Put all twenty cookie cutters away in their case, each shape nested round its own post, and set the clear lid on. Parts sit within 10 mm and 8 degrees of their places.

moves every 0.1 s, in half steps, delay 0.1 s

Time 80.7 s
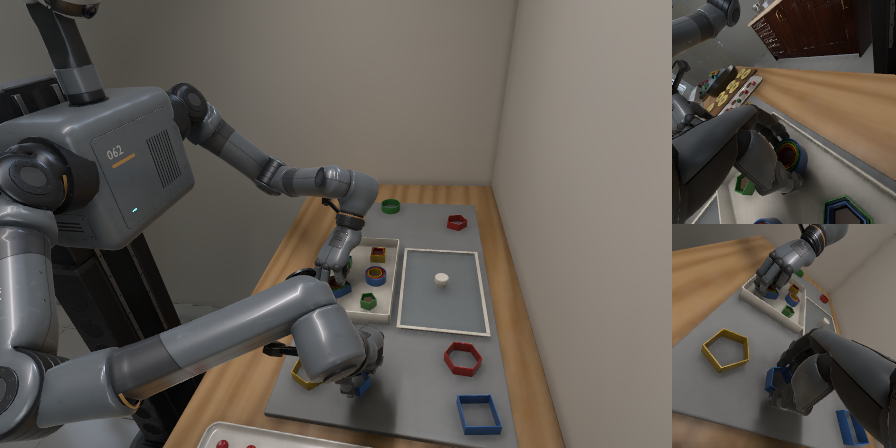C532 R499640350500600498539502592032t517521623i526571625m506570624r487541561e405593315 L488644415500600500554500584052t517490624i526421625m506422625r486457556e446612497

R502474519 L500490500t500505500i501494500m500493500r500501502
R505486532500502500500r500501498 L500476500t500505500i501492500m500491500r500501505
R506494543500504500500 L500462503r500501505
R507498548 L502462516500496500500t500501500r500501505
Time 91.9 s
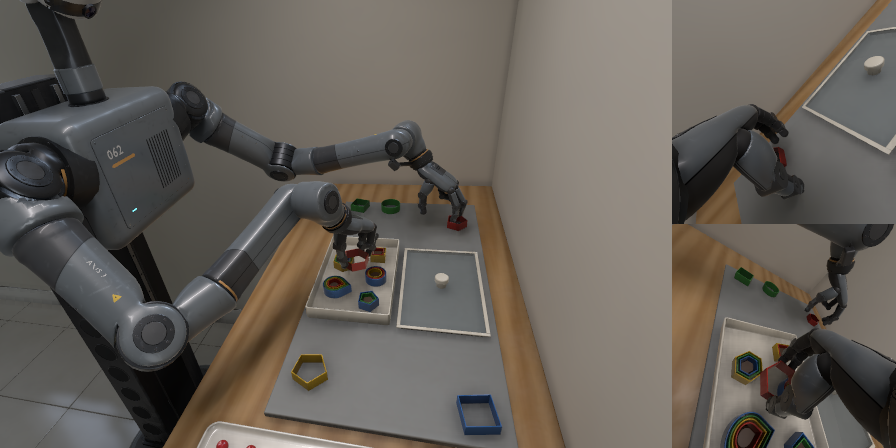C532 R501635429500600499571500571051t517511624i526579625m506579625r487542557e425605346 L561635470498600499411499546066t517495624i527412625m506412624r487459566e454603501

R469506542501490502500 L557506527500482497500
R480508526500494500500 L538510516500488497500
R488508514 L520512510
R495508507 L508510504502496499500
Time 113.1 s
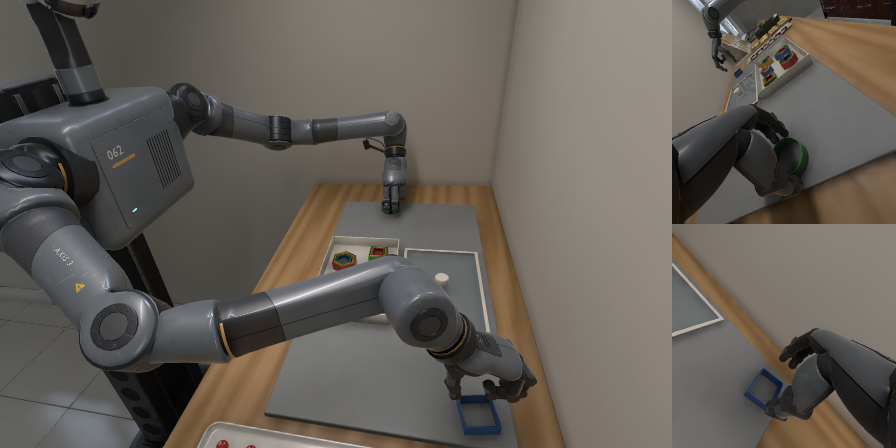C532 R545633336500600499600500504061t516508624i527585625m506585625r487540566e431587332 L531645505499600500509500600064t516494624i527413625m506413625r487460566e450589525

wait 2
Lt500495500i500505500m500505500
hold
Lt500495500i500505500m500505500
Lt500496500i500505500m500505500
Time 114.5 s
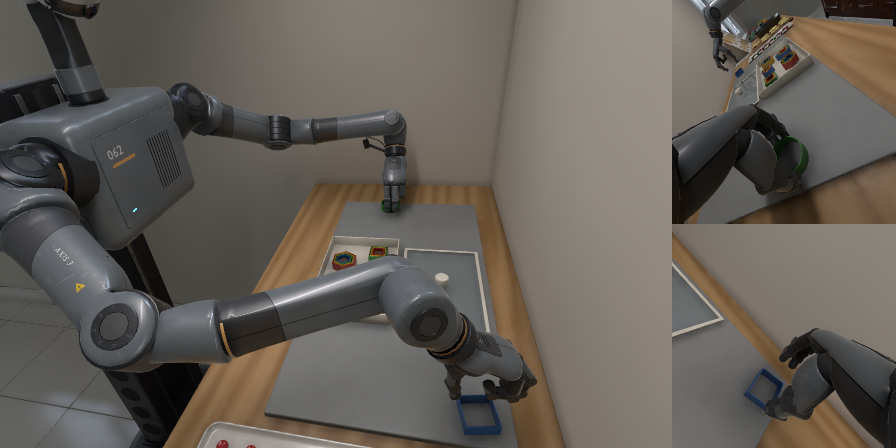C532 R545633336500600499600500504061t516508624i527585625m506585625r487540566e431587332 L531644505499600500508500600053t517488624i527419625m506419625r487460563e450589526

L498460491t501488499r500500497
L494470477
L489480450r500499497
L483490424
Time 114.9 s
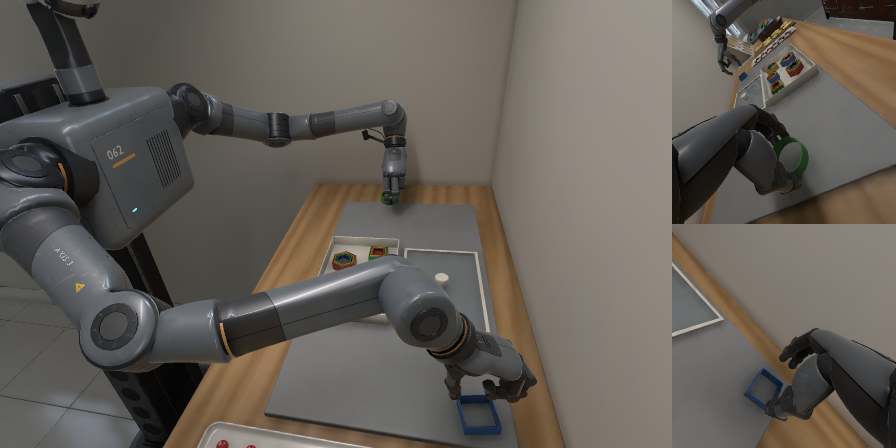C532 R545633336500600499600500504061t516508624i527585625m506585625r487540566e431587332 L530636503500600500508500600052t516488624i527419625m506419625r487460559e449588527

L480496404
R499500498 L479500399r500499499e497516492
L479500399
R500500500 L479500402
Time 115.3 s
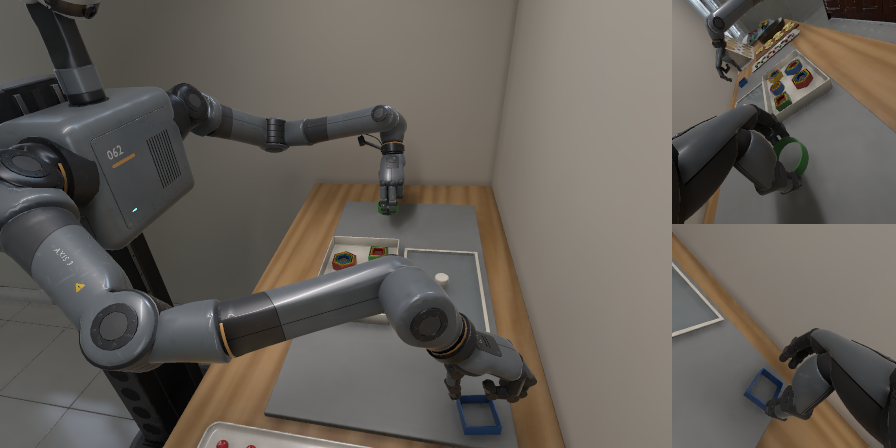C532 R545633336500600499600500504061t516508624i527585625m506585625r487540566e431587332 L526635483499600500508500600052t516488624i527419625m506419625r487459557e447591527

L478500401
L479500402
L479500402
L479498399
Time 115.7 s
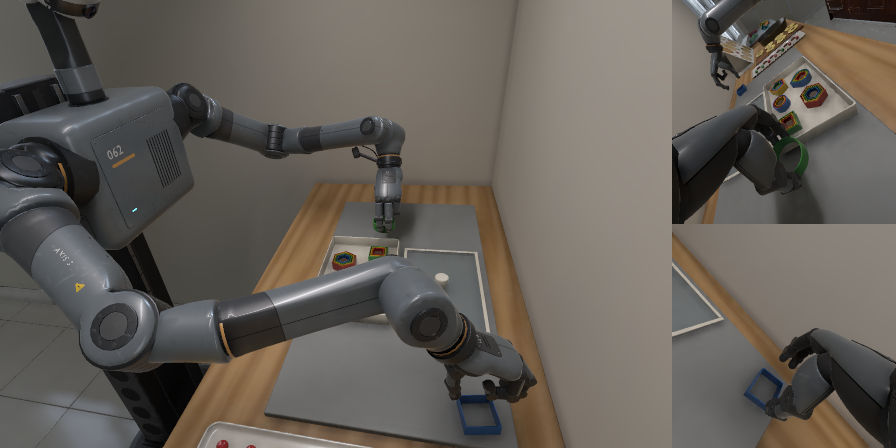C532 R545633336500600499600500504061t516508624i527585625m506585625r487540566e431587332 L521635462499600500508500600052t516488624i527419624m506419625r487458557e447596522

L480498401
L479500399
L480500406
L480502414
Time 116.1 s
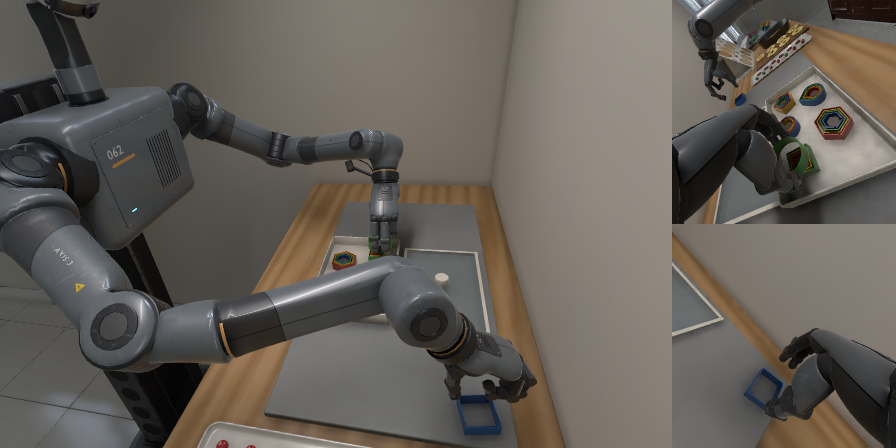C532 R545633336500600499600500504061t516508624i527585625m506585625r487540566e431587332 L516635440499600500508500600052t516488624i527419624m506419625r487458557e451599514

L484504431
L489506450
L495508471
L497508487
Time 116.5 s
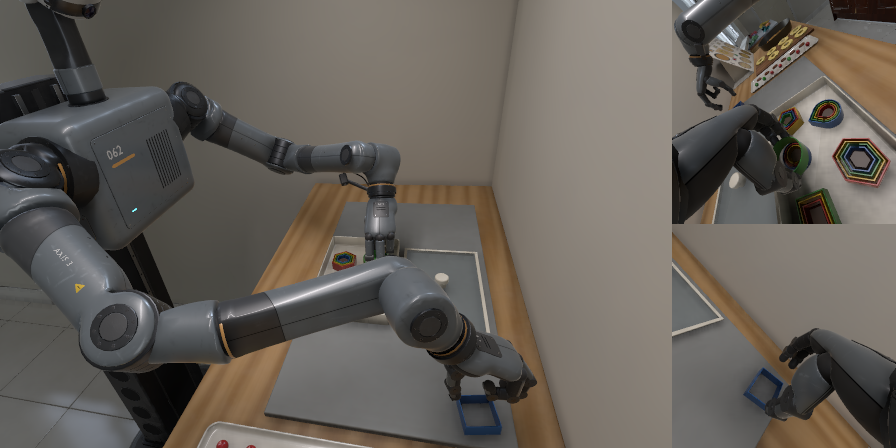C532 R545633336500600499600500504061t516508624i527585625m506585625r487540566e431587332 L513636424499600500508500600052t516488624i527419624m506419625r487458557e454601506

L499506498
hold
L500502500
hold
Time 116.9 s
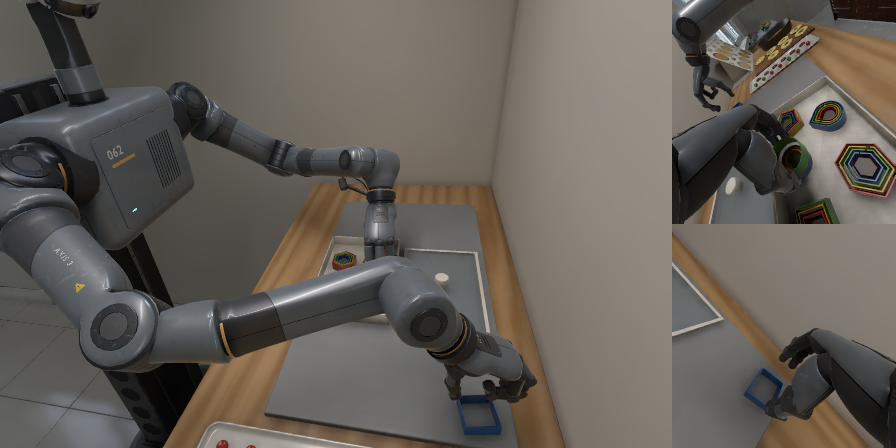C532 R545633336500600499600500504061t516508624i527585625m506585625r487540566e431587332 L512637422499600500508500600052t516488624i527419624m506419625r487458557e454602505

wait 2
L499502498
R499498498 L499504496499502498500
L500514497
L500520500
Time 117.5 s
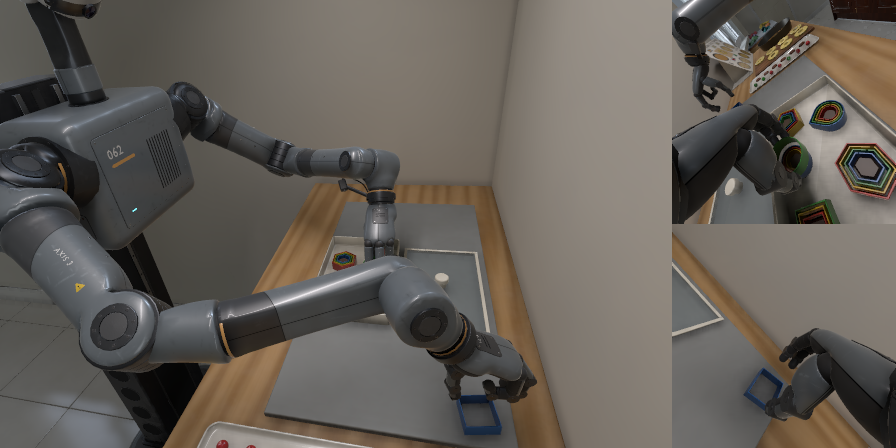C532 R545633336500600499600500504061t516508624i527585625m506585625r487540566e431587332 L512638422499600500509500600052t516488624i527419624m506419625r487458557e454602505

L498522501
R500500503 L500520503
L501514502
L500506500
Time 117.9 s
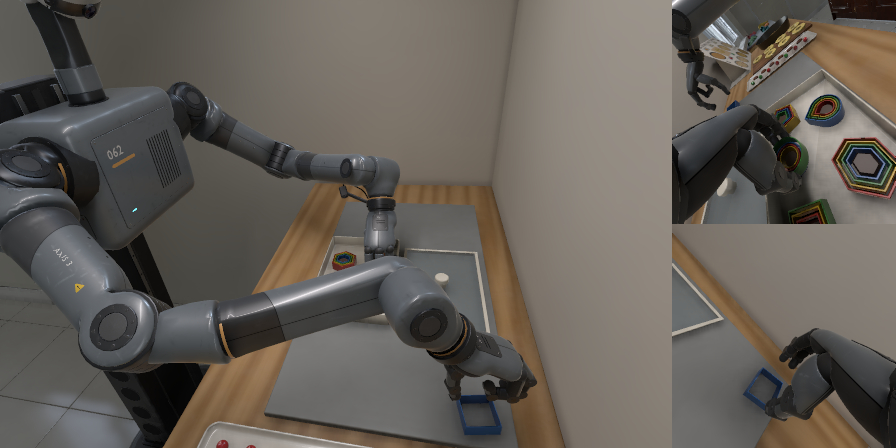C532 R545633336500600499600500504061t516508624i527585625m506585625r487540566e431587332 L512642422500600500509501600052t516488624i527419624m506419625r487458557e453603505

hold
hold
hold
R500500500t500495500i501505500m500506500 L500502500t501494500i500503500m500503500
R500502500 L500504500t500499500i500501500m500501500
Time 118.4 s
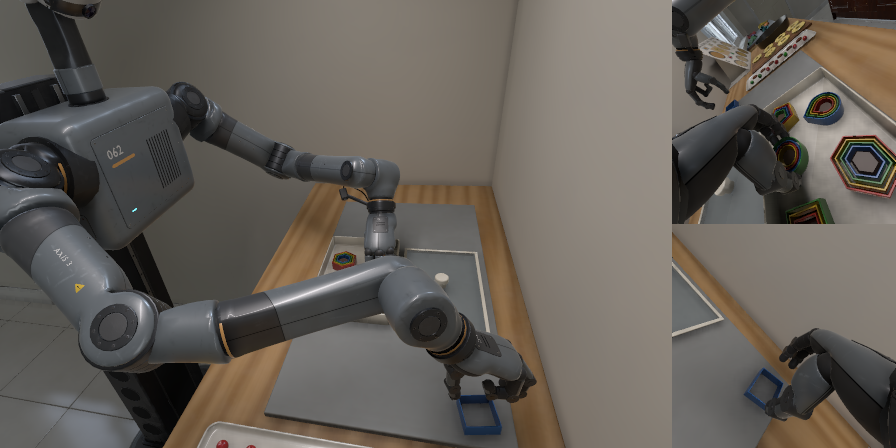C532 R545633336500600499600500504061t516508624i527586625m506585625r487540566e431587332 L512643422500600499509501600052t516488624i527419625m506419625r487458557e452603505

R500504500500502500500 L500504500t500501500i500499500m500499500
R500504500 L500502500t500501500i500498500m500498500
R500506500500502500500 L500498500t500502500i500497500m500497500
R500506500 L500488500t500502500i500497500m500497500
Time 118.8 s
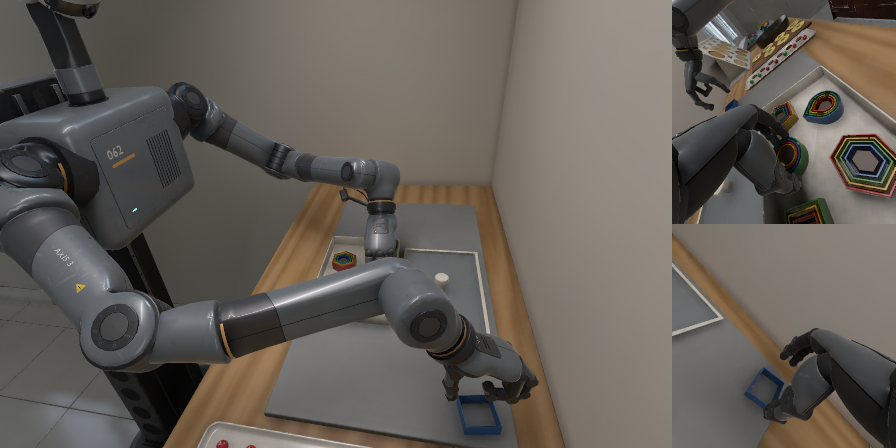C532 R545633336500600499600500503070t516503624i528590625m506591625r487540566e431588332 L512644422500600499509501600057t516490624i527417625m506417625r487458557e452604505

R500506500498502501500 L500470500t500506500i501494500m500493500r500501504
R500506500 L500456503500498500500r500502506
R500504500500502500500 L502454516500494500500r500502506
R500504500 L508460532501490502500r500500505
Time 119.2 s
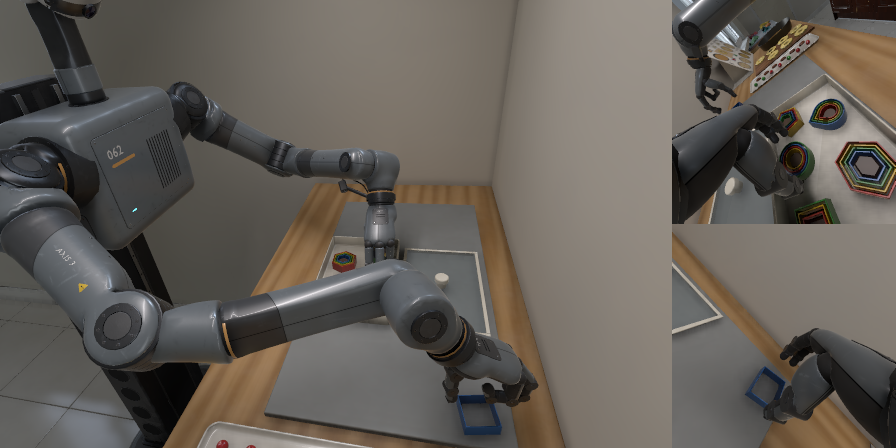C532 R545635336500600499600500502071t516503624i528590625m506591625r487540566e432588333 L513637423500600499508501600068t516496624i527411625m506410625r487460561e453602505

R500506500500502500500 L516472559501482502500r500500504
R498506501500502500500 L522484582500474500500
R498506501500502500500 L523490594500470500500
R500504500500502500500 L523492594500470500500r500500501
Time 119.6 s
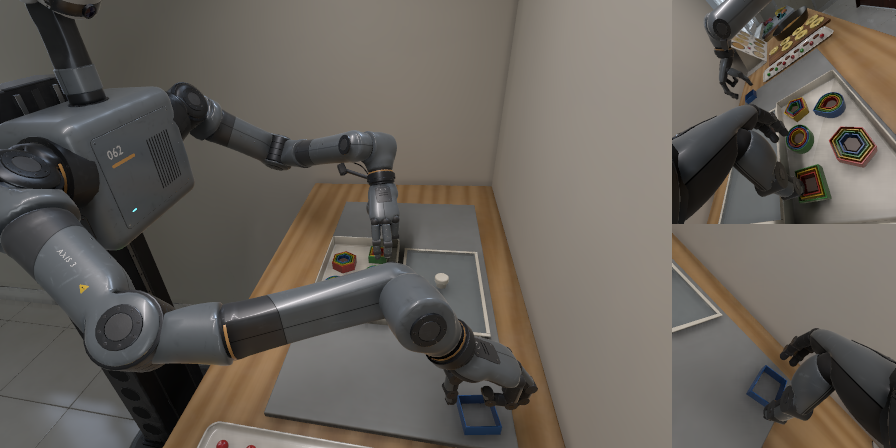C532 R545636336500600499600500500071t516503624i528590625m506591625r487540566e432589333 L517632437500600500492500600069t516497624i527411625m506410625r487460566e450600513

R500504500500502500500 L525492593500470500500
R500504500500502500500 L526494591501470502500
R499506498500502500500 L526494591501472502500
R499506498500502500500 L526492591500472500500
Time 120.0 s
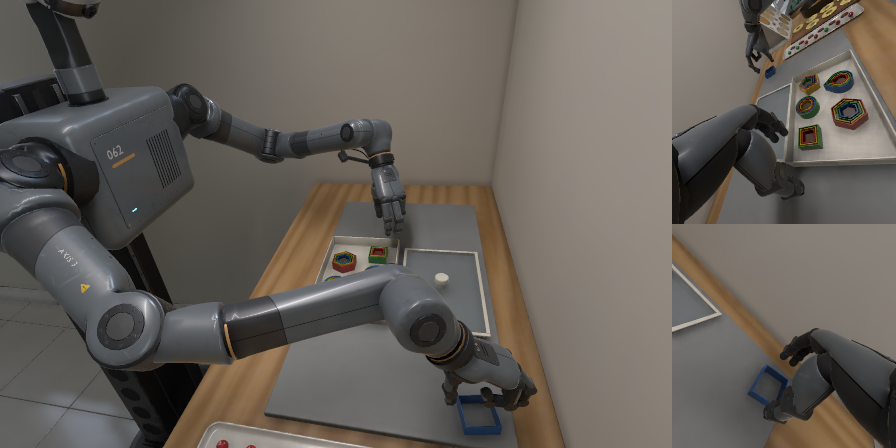C532 R545637336500600499600500499071t516503624i528590625m506591625r487540566e432589334 L523630458499600500469500595069t516497624i527411625m506410625r487460567e443598523

R500506500500502500500 L525492593500470500500
R500504500500502500500 L523492591500470500500
R501502502 L523492587502472499500
R501502502 L519494576503476500500
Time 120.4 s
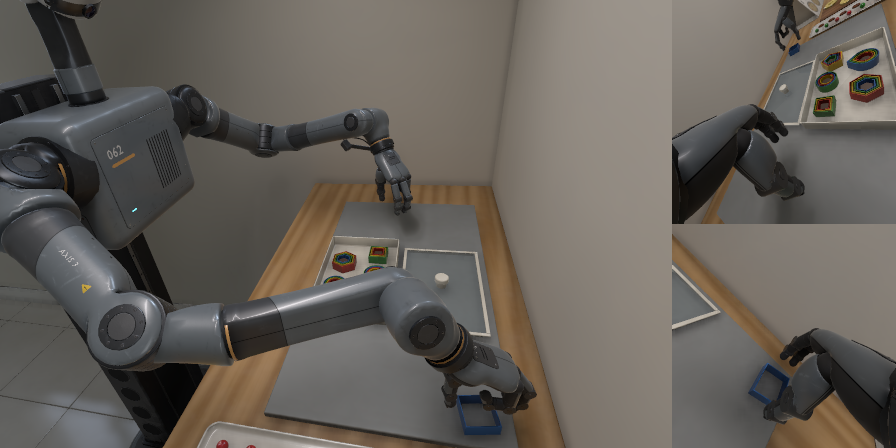C532 R545638336499600499600501497071t516503624i528590625m506591625r487540566e431589334 L528628478499600499449500586069t516497624i527411625m506410625r487460567e438596530

L513496556501482502500
L510498535500488500500
L506496518
L501498507502498499500
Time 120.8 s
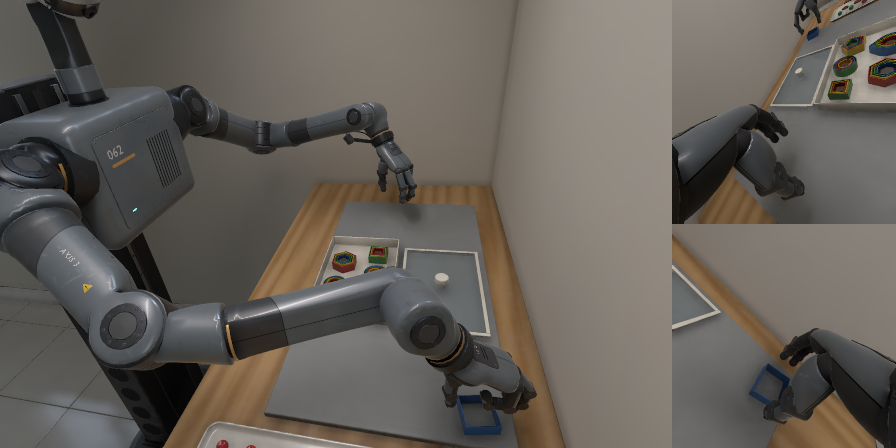C532 R545639336499600499600501497071t516503624i528590625m506591625r487540566e432589334 L531627489499600499439500579069t516497624i527411625m506410625r487460567e435594533

hold
L500500500
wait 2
R500506500t501502500i500498500m500497500
R499512498500502500500t501504500i500496500m500495500
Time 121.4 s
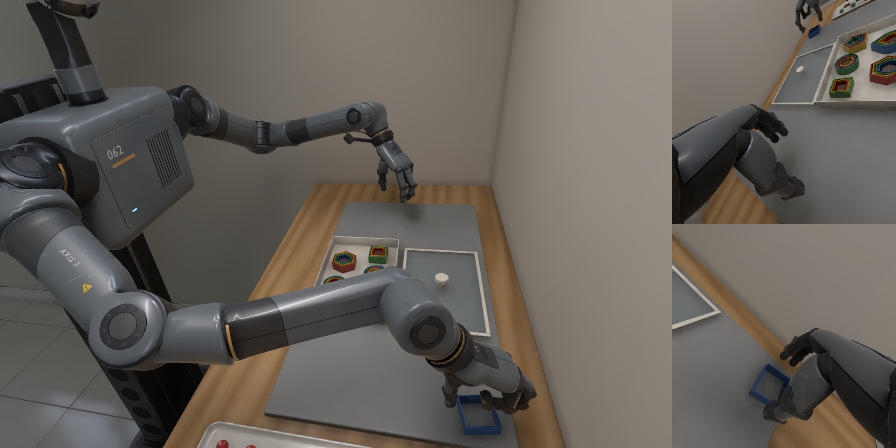C532 R545639336499600499600501497071t516503624i528590625m506591625r487540566e432589334 L532627489499600500438500579069t516497624i527411625m506410625r487460567e435594533

R497518500t500504500m500495500
R500520500t500504500i500496500m500495500
R500522500t500504500i500496500m500495500
R500520500t500504500i500496500m500495500
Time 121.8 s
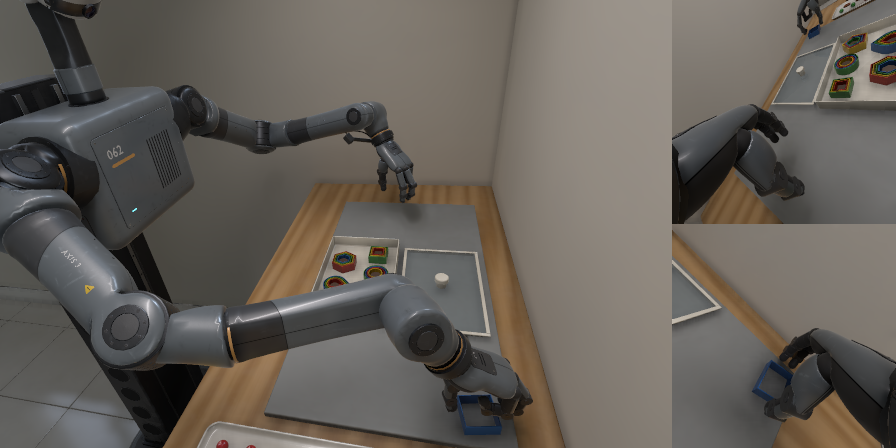C532 R545642336499600499600501496062t517507624i527586625m506585625r487540566e432591335 L532627489499600500438500579069t516497624i527411625m506410625r487460567e435594533

R500514500t500504500i500496500m500495500
R500506500t500504500i500495500m500495500
Rt500504500i500495500m500495500
Rt500499500i500495500m500500499
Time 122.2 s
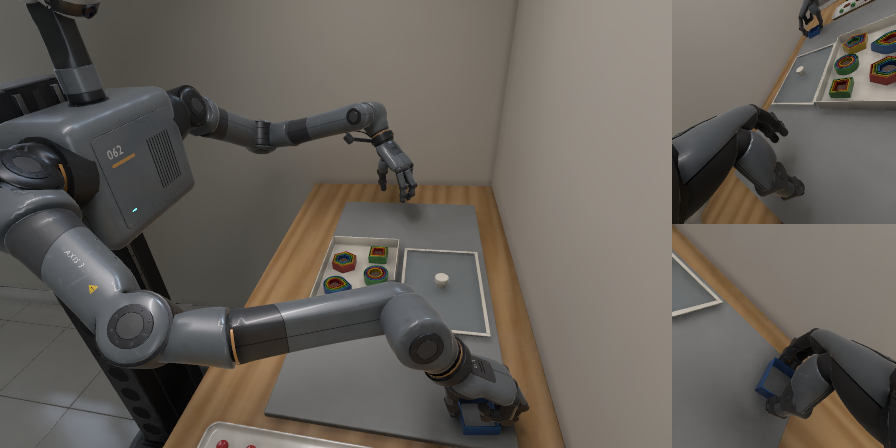C532 R545645336499600499600501496052t517512624i527581625m506580625r487540566e432591336 L532627489499600500438500579069t516497624i527411625m506410625r487460567e435594533

Rt500501500i500499500m500499500
Rt500506499i500499499m500497499r500500499
Rt501511499i500497499m500495499r500500497
R500490500t501513499i500495500m500494499
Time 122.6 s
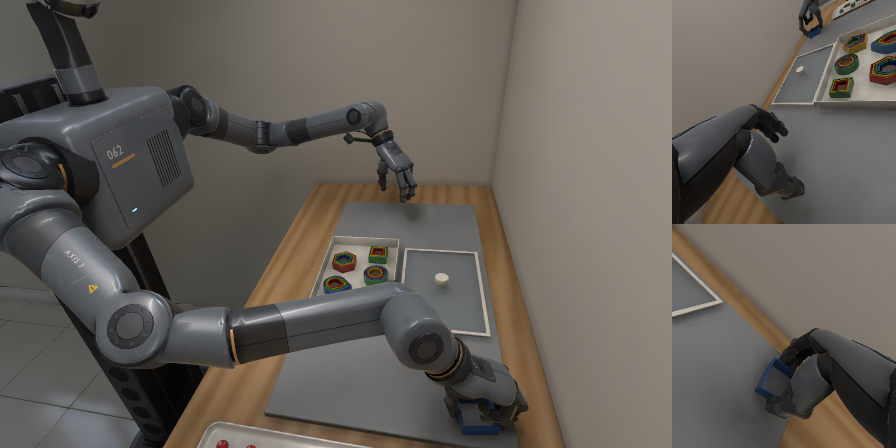C532 R545645336499600499600501496050t517512623i526579624m506578625r487540566e432591336 L532627489499600500438500579069t516497624i527411625m506410625r487460567e435594533

R500480500r500500497
R500466500t500512499i499493500m500492499r500500497
R497458502r500500497
R486462511r500500497
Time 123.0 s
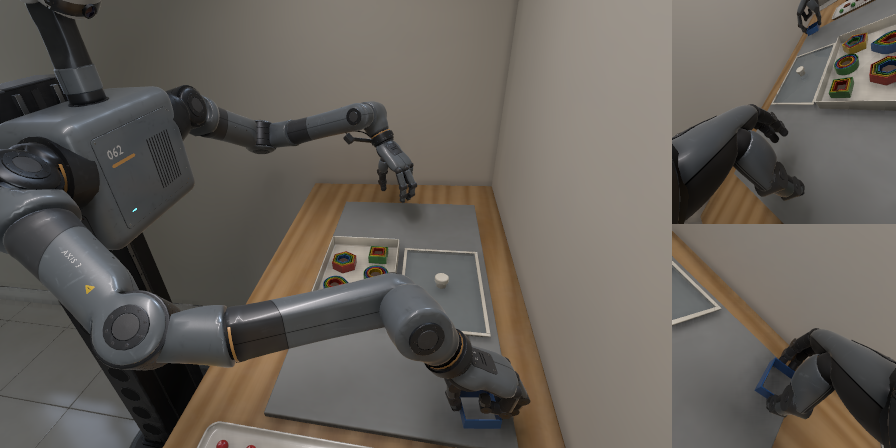C532 R545640336500600499600500496048t517513624i526578625m506578625r487540562e432590335 L532627489499600500438500579069t516497624i527411625m506410625r487460567e435594533

R470476524e476508476
R448488544t501512499m500493498r500501497e459522471
R430496563e448532472
R421500570
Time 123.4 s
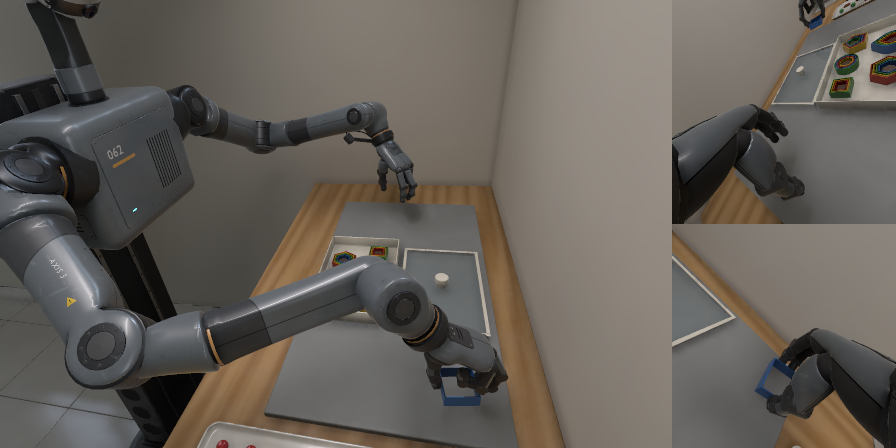C532 R537635344500600499600500496048t516513624i526578625m506578625r487541558e426593330 L532627489499600500438500579069t516497624i527411625m506410625r487460567e435594533

R417500573r500501499
R420504573
R420508573500498503500
R427510565
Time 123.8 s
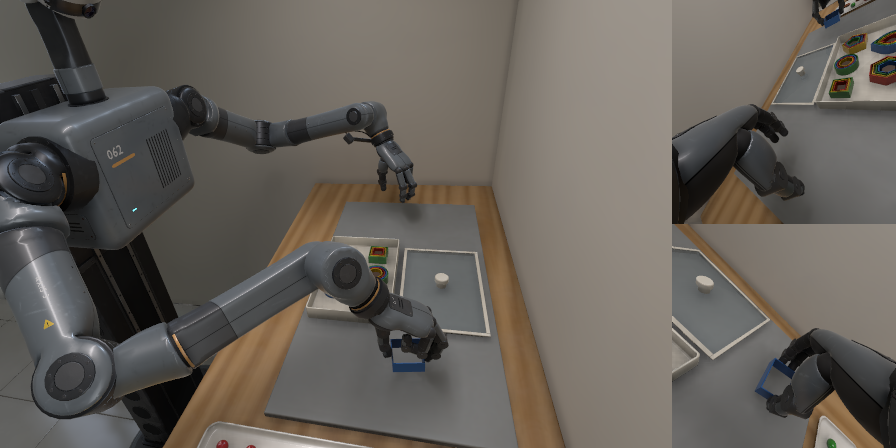C532 R519635360500600499600500496048t517513624i526578625m506578625r487542557e414600326 L532627489499600500438500579069t516497624i527411625m506410625r487460567e435594533

R436512558
R451514544
R467514529
R482510516
